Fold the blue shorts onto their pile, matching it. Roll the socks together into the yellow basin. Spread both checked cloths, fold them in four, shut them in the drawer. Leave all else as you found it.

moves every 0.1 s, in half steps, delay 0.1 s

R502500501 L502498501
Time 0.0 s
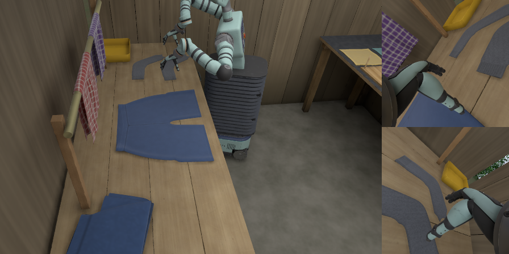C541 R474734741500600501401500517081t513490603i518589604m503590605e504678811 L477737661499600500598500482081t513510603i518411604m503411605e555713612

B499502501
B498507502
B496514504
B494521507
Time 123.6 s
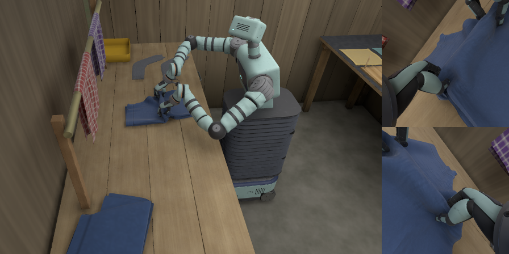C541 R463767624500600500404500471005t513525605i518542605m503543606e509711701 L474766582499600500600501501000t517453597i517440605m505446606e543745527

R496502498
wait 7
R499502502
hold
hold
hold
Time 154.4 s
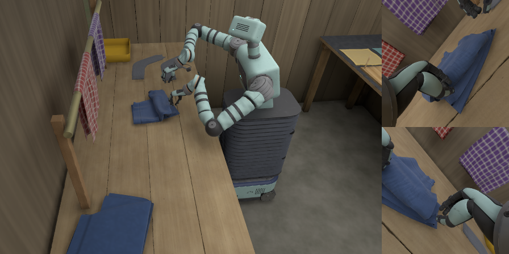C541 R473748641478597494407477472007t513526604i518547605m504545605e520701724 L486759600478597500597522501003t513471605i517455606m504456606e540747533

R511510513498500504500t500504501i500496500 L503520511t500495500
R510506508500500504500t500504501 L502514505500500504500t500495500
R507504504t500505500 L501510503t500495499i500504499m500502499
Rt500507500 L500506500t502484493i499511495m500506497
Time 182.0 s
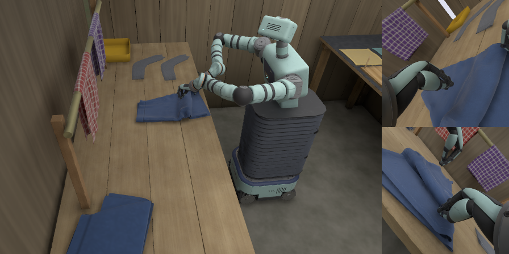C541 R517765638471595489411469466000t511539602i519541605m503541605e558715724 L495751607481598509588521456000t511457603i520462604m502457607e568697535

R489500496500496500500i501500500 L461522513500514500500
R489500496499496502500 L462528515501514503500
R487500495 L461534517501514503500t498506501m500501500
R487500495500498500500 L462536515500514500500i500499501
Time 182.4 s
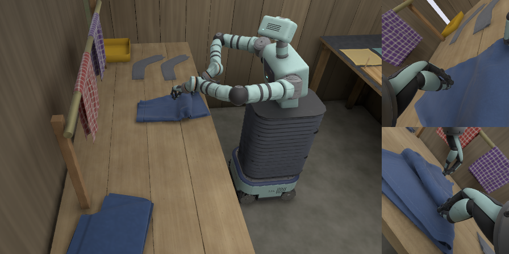C541 R513766637471595488412469464000t511539602i520541605m503541605e557715723 L486757610483598511582521447000t511459604i522459604m503457606e564703543

R491500495500496500500t500505498i499493497m500495499 L470532513500512500500t498503500i500501500m500501499
R495502497t502518491i497484492m501490496 L481524510499508502500m500501499
R498502499t505529482i495479487m502487493 L493514505t498503501
R501502498t505530481i496481487m501486492 L500510500t498503501i499501500
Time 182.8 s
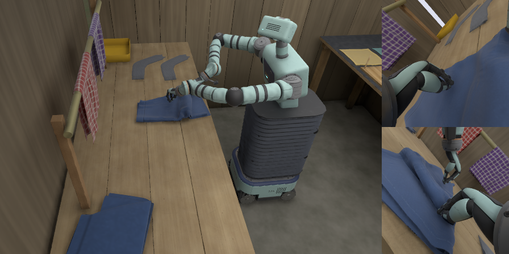C541 R512766636472595488413469462000t511539602i517536603m506540606e557715723 L481763613484598512579520442000t511459603i522460604m502457606e562709549

R499504497i498481487 L501510498
R498508499 L501510498
R498508499t507530480 L500512500
R499506497t507530481i497481487 L502512501
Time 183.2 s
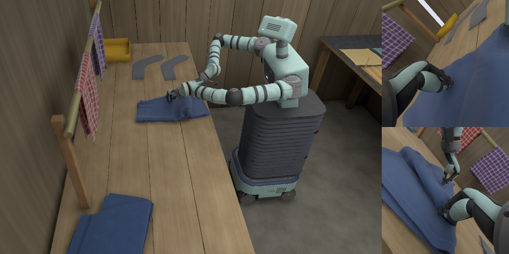C541 R511767636472595488413469462000t511541602i517535603m503540606e557716722 L480765613483598512579521442000t511459603i521460604m502457606e562711550

R499506497t507529481 L503512499t499503500
R498508499 L503512499
R498506499 L502510501m499500500
R499504497 L502508501t499501500i499505498m500505500e498502504
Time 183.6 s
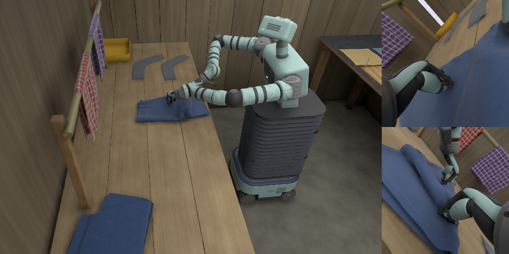C541 R510769636471595488413469462000t511542602i517535603m503539606e557717722 L480768613483598512579521442000t511460603i521460604m502458606e562713550

Re496496495 Lt501488495i497512494m501509497e498500504
Lt504476486i495519490m502513493
R500504500 Lt506470480i496522486m503515491
Li499522486
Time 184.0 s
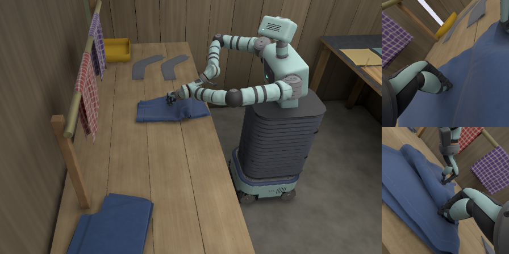C541 R510769635471595488413469462000t511542602i517535603m503539605e556716721 L480768613483598512579521442000t510460603i517465603m503459607e562712550

Li498520486m501516490
Lt507470480
hold
Li497517488m502516490
R504504500 Lt508470480
R508504502
R516502504 Lt507473482
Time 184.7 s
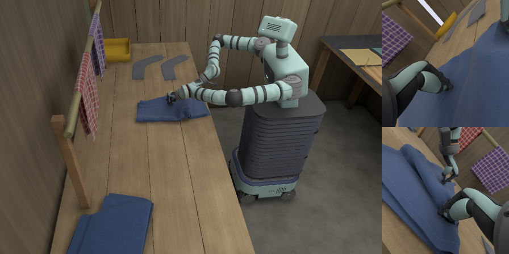C541 R511769636471595488413469462000t511542602i517535603m503539606e556716722 L480769613483598512579521442000t511456601i517467601m503460606e562712550

R522502505
R527502506
R527502506i497482488m502486491
R527504506t506525483
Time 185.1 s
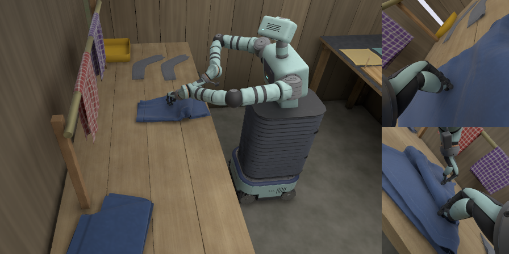C541 R515769637471595488413469462000t511545601i517534602m503540606e558717724 L480769613483598512579521442000t511455601i517467602m502460606e562712550

R528504507
R528502507i497482488
R526502507
R526502507
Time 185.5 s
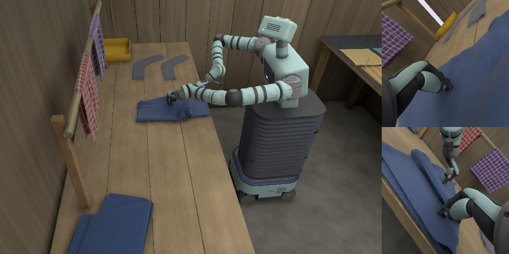C541 R520769638471595488413469462000t511546600i517535602m503539606e559718725 L480769613483598512579521442000t511454601i517467602m503460606e562712550

R527502506
R527502506
R528502507e503498506
R524502506
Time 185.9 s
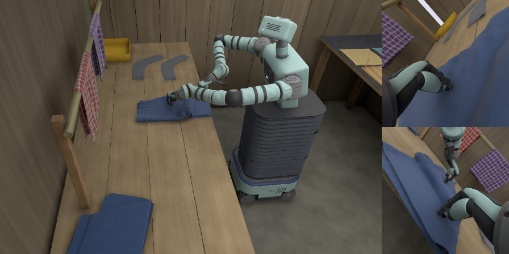C541 R526769639471595487413469462000t511546600i517535602m503539606e560718727 L480769613483598512579521442000t511454601i517467602m503460606e562712550

R519502503
R512502502
hold
hold
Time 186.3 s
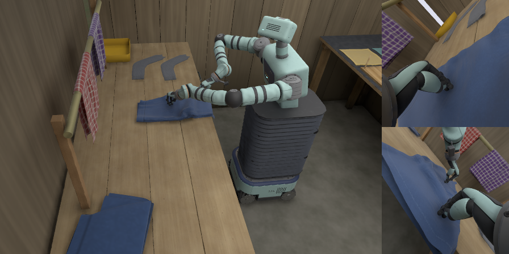C541 R529769640471595487413469462000t511546600i517535602m503539606e560718728 L480768613483598512579521442000t511454601i517467602m503460606e562712550

hold
hold
hold
hold
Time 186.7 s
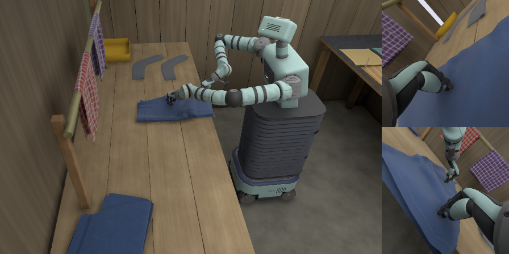C541 R529769640471595488413469462000t511546600i517535602m503539606e560718728 L480768613483598512579521442000t511454601i517467602m503460606e562712550

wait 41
Lt507475483
hold
hold
hold
hold
hold
hold
hold
hold
R502496501501500498500 L501492498
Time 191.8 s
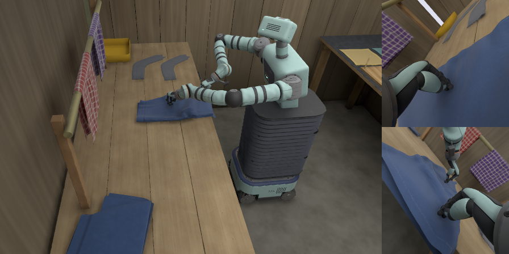C541 R529769640471595488413469462000t511546600i517534602m503539606e560718728 L480768613483598512579521442000t511454601i517467601m503460606e562712550

R502488501t505515491i498490494m502494495 L502484496501498498500t505484490i498509495m502507495
R498480499502502496500t502487504i501514504m499514502 L505474496499496497500t502512503i502485504m500486501
R496474498503502495500t501463506i502538505m499539502 L507468495496496498500t500541505i502461505m499464501
R494474499503502495500t500456506i501545504m499539500 L508468490498496499500t499548504i501457504m499462499
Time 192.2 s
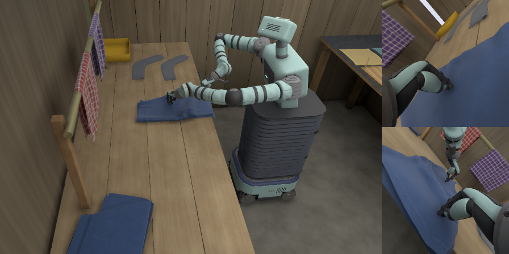C541 R528766640474596489412471462000t512546600i517536602m504545606e560715727 L481765612484598511580519444000t512455600i517465602m504454606e562708549

R490476497502502496500i501540502 L510476490499494497500i501463503
R489482496503502495500t501477498i499518497 L510482490498490495500t502520499i498482498
R486484497501504494500 L510486485497486496500t502508499m500496499
R481486497501504494500 L514486483497484496500i499495499e503468490
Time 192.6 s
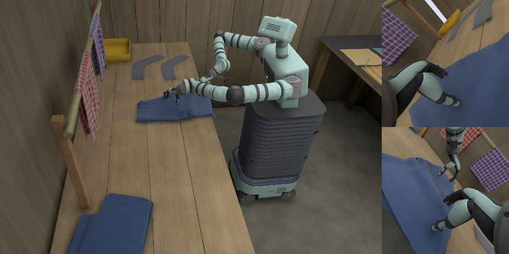C541 R526761640477597491410476463066t512501605i519580606m503581606e558711726 L482760609486599509584517448068t512502605i518421606m503419605e563703547

R478488495503504495500 L517488477497484496500e505468487
R476488494503504495500 L519488474498484495500
R473488494501506494500t500499500 L521488470498482495500
R469488494501506494500e491482484 L523492471498482495500
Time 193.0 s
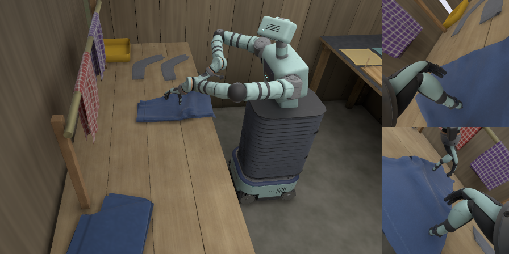C541 R520759639482598493408480466071t512498604i518582605m503581606e556708723 L486757604488599506590513459072t513503605i518418605m503419605e564697543

R467490493503504495500 L523492471497484496500
R467492493503504495500 L522492473497484496500
R469494494501504494500 L521496475498484495500
R469494494501504494500 L520496477498484495500
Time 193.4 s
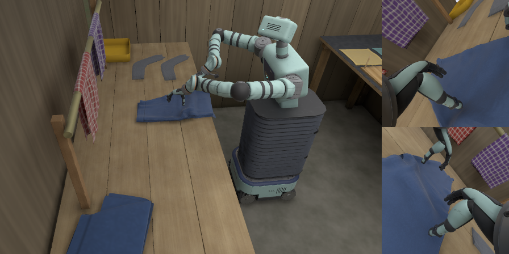C541 R513757637487599495406486469072t512497604i518582605m503581606e554706719 L490756598490599503595510471072t513503605i518418605m503419605e567693538

R472498493503504495500 L519498478496484495500
R474500493503506495500 L517500482497486496500
R474500493501506494500 L515502485498488495500
R473504492501506494500 L515506485498488495500
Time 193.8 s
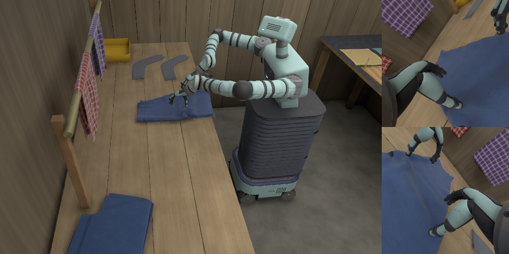C541 R507756636491600497404491473072t512497604i518582605m503581606e552705715 L494755593493600501598507482072t513503605i518418605m503419605e568690536

R474508490503506495500 L515508485500488496500
R476510489502504496500 L514510487500488496500
R476510489500504496500 L513514489500488496500
R475512488501506494500 L512516491497490496500
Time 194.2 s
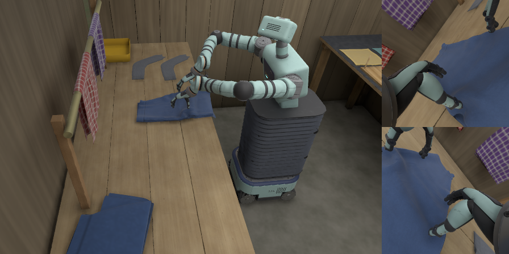C541 R501758634496600499403496476072t512497604i518582605m503581606e550706710 L496758590497600501600503491072t513503605i518418605m503419605e569690535

R475514486501506494500 L513516493497490496500
R481514489 L510514494500490496500
R488510493501502498500 L507512495
R495504497 L505506498500498500500
